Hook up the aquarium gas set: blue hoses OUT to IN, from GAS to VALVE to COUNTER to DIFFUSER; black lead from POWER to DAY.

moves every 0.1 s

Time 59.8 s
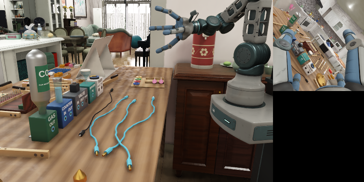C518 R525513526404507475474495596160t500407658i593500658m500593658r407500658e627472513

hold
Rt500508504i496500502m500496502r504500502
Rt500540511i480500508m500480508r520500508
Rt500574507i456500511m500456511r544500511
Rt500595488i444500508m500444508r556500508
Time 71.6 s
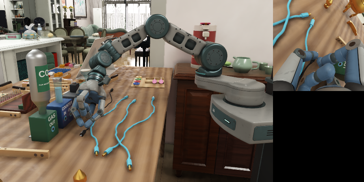C518 R456585437486568428402498517002t500486658i521500625m500507655r524500598e520508502

hold
hold
hold
Rm500506500
hold
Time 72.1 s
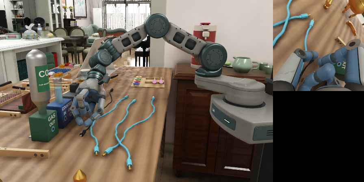C518 R456584437486568428401498517004t500486658i521500625m500510656r524500598e520508502

Rm500506500
Rm500506500
Rm500506500
Rm500507500
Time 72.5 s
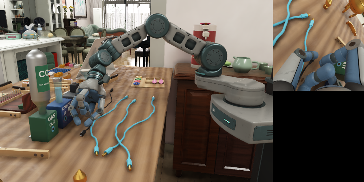C518 R456584437486568428401497517012t500486658i521500625m500517656r524500598e520508502

Rm500508501
hold
hold
R501503500
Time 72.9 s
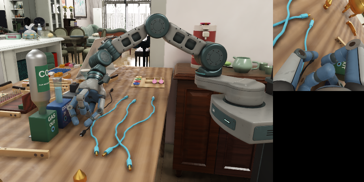C518 R456584437486568428401497517018t500486658i521500625m500524657r524500598e520508502

R502507500500500499500
R502512499
R500514499
R498513500
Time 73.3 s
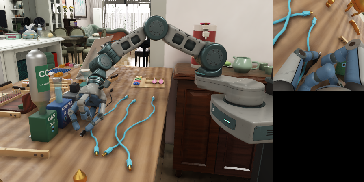C518 R456589436487568428401499517019t500486658i521500625m500524657r524500598e519510502

R495509501
R495506501
R497504500
R499502500
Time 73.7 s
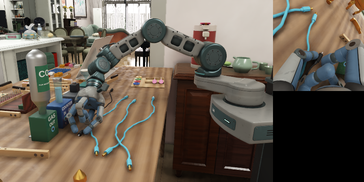C518 R455591437487568428401498517019t500486658i521500625m500524657r524500598e517512501

R500502501500501500500
hold
Rt500500499
Rt500499499
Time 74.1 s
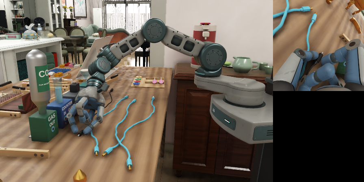C518 R455592437486567427402498518018t500486657i521500625m500524657r524500598e517512502

hold
Rt500499501
Rm500494501
Rt500500502
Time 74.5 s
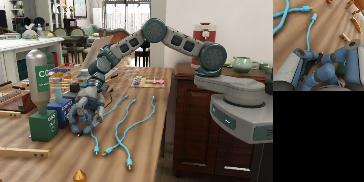C518 R455592437486567427402498518016t500486657i521500625m500521658r524500598e518512502

R500502500t500500502m500495500
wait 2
Rt500499500m500499500
Rt500498499
Rt500498498
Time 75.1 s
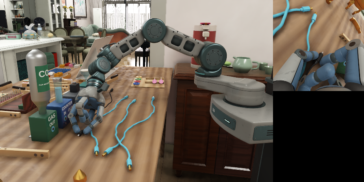C518 R455591437486567427402499518012t500487658i521500625m500518658r524500598e517512502

Rt500498498
hold
Rt500500501
Rt500501501
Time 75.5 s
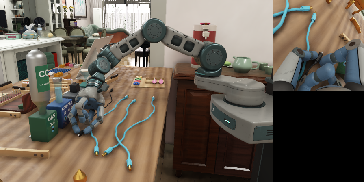C518 R454592437486567427402498518013t500485656i521500625m500517658r524500598e517512502

hold
R500501500t500502501
R500499500t500503502
R500496500
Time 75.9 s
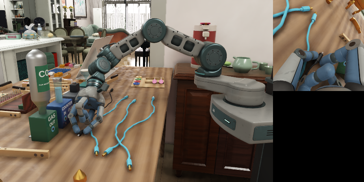C518 R455591437486567428402498518012t500487658i521500625m500517658r524500598e518512502

R500489500
R500483500t500500499
R500484500t500498499
R500489500t500498499
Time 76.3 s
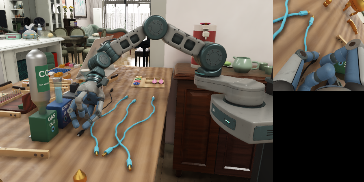C518 R455586437486568428402498518011t500488658i521500625m500517658r524500598e519509502

R500495500
R500498500
hold
hold
Rm500505500
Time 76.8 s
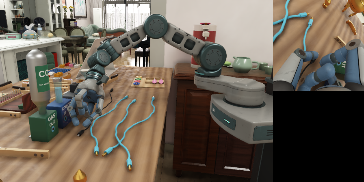C518 R455585437486568428402498518012t500486658i521500625m500518658r524500598e519508502

Rm500506500
Rm500506500
hold
hold
hold
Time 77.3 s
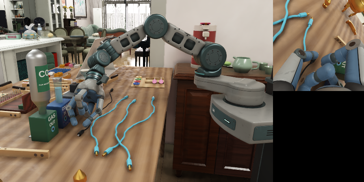C518 R455585437486568428402498518019t500486658i521500625m500524658r524500598e519508502

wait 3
R500501500
R501503500
R501507500500501500500
R501510500500502501500
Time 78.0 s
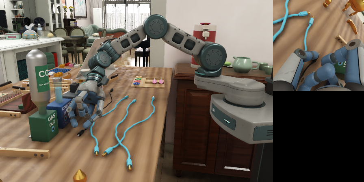C518 R455587437485568428402498519019t500486658i521500625m500524658r524500598e519509502

R500512500
R500512500
R500510499
R500507499
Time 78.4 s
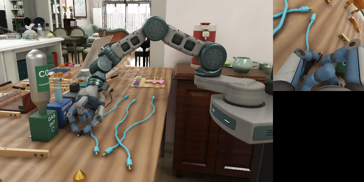C518 R455591437484567428402498519019t500486658i521500625m500524658r524500598e519510501

R500504500500501500500
hold
hold
Rm500494500
hold
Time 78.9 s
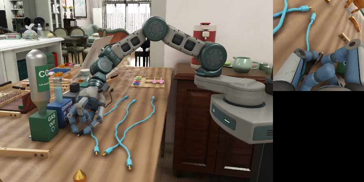C518 R455591437484567428402498520018t500486658i521500625m500523658r524500598e518511501

Rm500494500
Rm500494500
Rt500499500m500494500
Rm500493499
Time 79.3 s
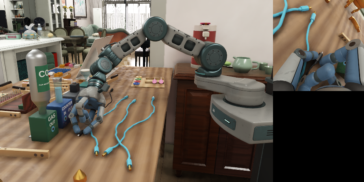C518 R455591437483567428402498520011t500486658i521500625m500516658r524500598e518511501

Rt500499499m500493499
Rt500500499m500493499
Rt500501500m500492498
Rt500503500m500489496
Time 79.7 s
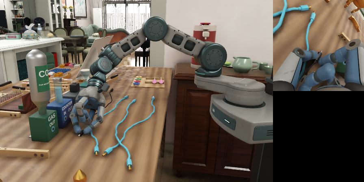C518 R454591437483567428402497520009t500484657i521500625m500512659r524500598e519511501

Rt500505500m500486493
Rt500507499
Rt500509498
Rt500509496
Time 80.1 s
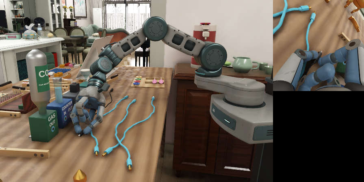C518 R455591437483567428402497520007t500485659i521500625m500511659r524500598e519510502

R500502499t500510494
R500500499t500508494
R500497499
R500493499e504499501
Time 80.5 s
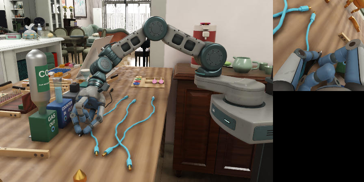C518 R455591437483567428402498520004t500488657i521500625m500510658r524500598e519510501

R500489500
R500487500t500493504m500502500
R500488500t500495503
R500494500m500502500
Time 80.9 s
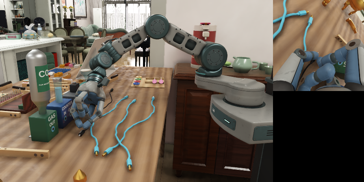C518 R455586437483567428402498520001t500486658i521500625m500506656r524500598e520508502

hold
R500499500
hold
hold
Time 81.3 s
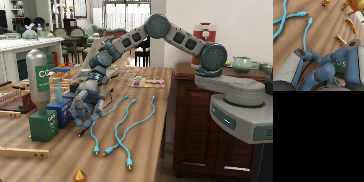C518 R455585437483567428402498520002t500486658i521500625m500507656r524500598e520508502

Rm500507501
Rm500506500
Rm500506500
Rm500506500
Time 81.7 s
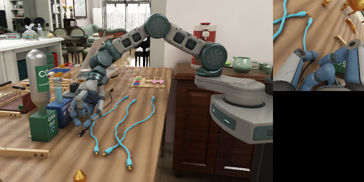C518 R455585437483567428402498520009t500486658i521500625m500513656r524500598e520508502

Rm500507500
Rm500508501
Rm500508501
hold
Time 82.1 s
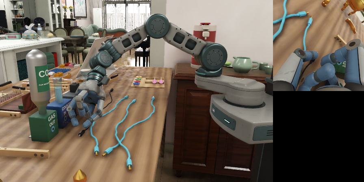C518 R455585437484567428402498520018t500486658i521500625m500523657r524500598e520508502

hold
R500501500
R501502500
R502505500
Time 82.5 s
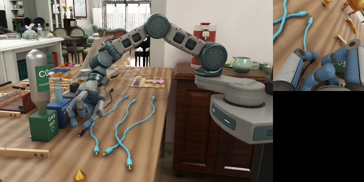C518 R455586437483567428402498520019t500486658i521500625m500524657r524500598e520508502

R503508500
R502511500
R501511499
R500509499
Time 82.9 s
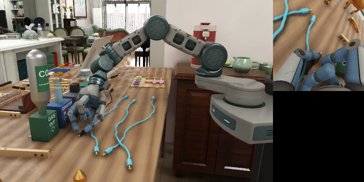C518 R456590436484567428402498520020t500486658i521500625m500524657r524500598e520510502

R500507500
R499504501500500501500
hold
Rt500501499
hold
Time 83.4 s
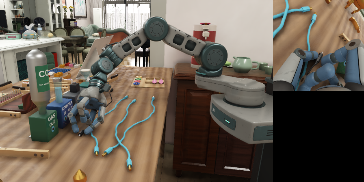C518 R456592436483567428402497520019t500486657i521500625m500524657r524500598e519511502

Rt500502499
Rt500501500
hold
Rt500500501m500494501
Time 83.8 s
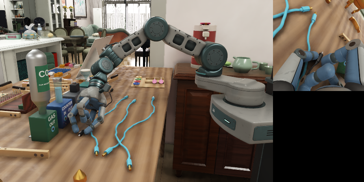C518 R455592437483567428402497520018t500487657i521500625m500524657r524500598e519511502

Rt500499501
Rt500498501m500494500
Rt500497501m500494500
Rm500494500
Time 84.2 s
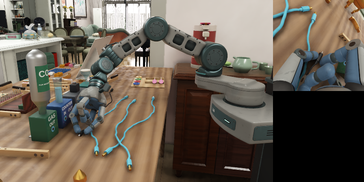C518 R455591437483567428402497520012t500486658i521500625m500517658r524500598e519511502

Rt500497501m500494500
Rt500497500m500493499
Rt500498500m500492498
Rt500499500m500491497
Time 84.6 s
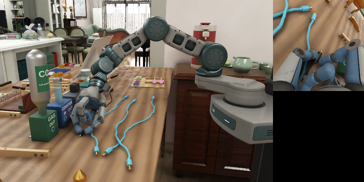C518 R455591437483567428402497520009t500484658i521500625m500512658r524500598e519511502

Rt500502500m500491496
Rt500504499m500491495
Rt500507499m500493496
Rt500509498m500495497
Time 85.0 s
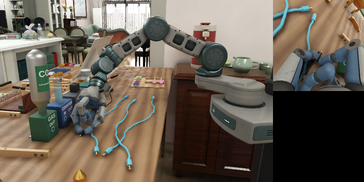C518 R455591437483567428402497520008t500485659i521500625m500512658r524500598e519511502

Rt500510497m500497497
R500502499t500509496m500497497
R499503499500500499500t500508495
R499504499t500505494m500492495
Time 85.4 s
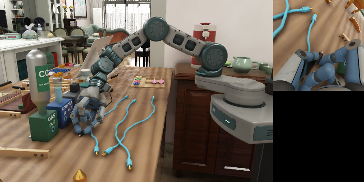C518 R456592437484567428402498520007t500489657i521500625m500515658r524500598e519511502

R499506498500500498500t500501496m500488494
R500507498
Rt500498502m500497500
R502507499501499498500t500499504m500495500
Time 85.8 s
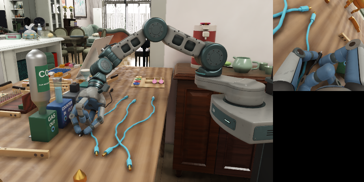C518 R455592436484567427402498520008t500486657i521500625m500513657r524500598e518511502

Rt500503502m500494500
Rt500503502
Rt500502502m500492498
Rt500501500m500491496
Rt500499498m500490495
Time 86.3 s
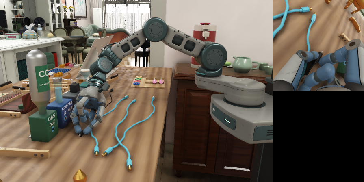C518 R455591437485567427402499520007t500488659i521500625m500514660r524500598e518512502

R501507497t500495498m500491495
R502505498t500494498m500493496
R503501499t500498497m500494496
R503496499t500502498m500496497
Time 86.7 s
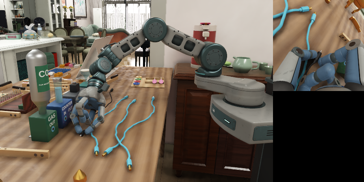C518 R455592437485568428402499520010t500482657i521500625m500510657r524500598e518511502

R501490500t500507499
R500487500t500509501m500500499
R500489500t500505501m500503501
R500493499t500500501m500503502
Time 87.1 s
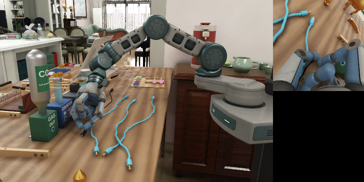C518 R455587437485568428402500520000t500490657i521500625m500509656r524500598e519509502

Rt500497501
R500499500
Rm500501501
hold
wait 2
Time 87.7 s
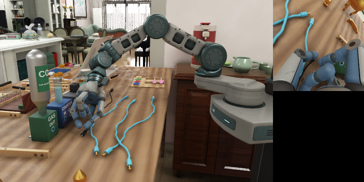C518 R456587437485568428402500520006t500487658i521500625m500512658r524500598e520508502

R500499500501500500500
R501498501504501499500
R502498502508501498500
R502497502512500498500
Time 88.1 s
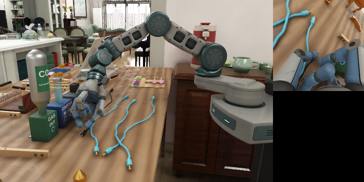C518 R456586437486573434402500520006t500487658i521500625m500512658r524500598e521506500

R502496503514500498500
R503496503516501497500
R503495503517501497500
R503495503517501497500
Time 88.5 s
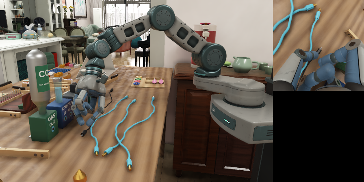C518 R457585439488587452402499521006t500487658i521500625m500512658r524500598e524500494

R503496503516501497500e505493483
R503496503514501497500e504496485
R502497502512501498500e503497486
R501498501508501499500
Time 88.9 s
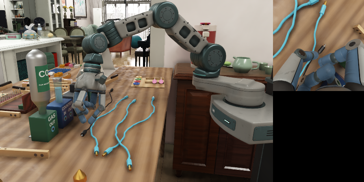C518 R458583441491595469402498522006t500487658i521500625m500512658r524500598e525498488

R501498500505500499500
R500499501
R500500500501500500500
R500501500
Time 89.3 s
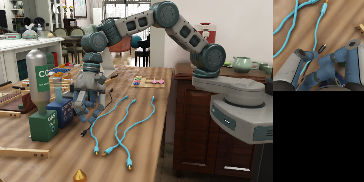C518 R458583441492596472402498522006t500487658i521500625m500512658r524500598e525497486

hold
hold
Rt500513500m500503487r483500515
Rm500508467r457500527
